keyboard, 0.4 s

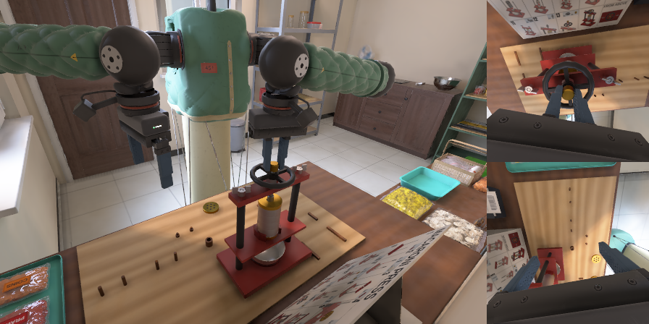R -178 255 423, 0 100 0, -70 0 71, 110. L 74 263 469, 1 100 0, -97 1 -23, 21. Base. Camera 571, 1 49 87, 100 -3 0

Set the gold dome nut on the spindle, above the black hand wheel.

L> f5 x21
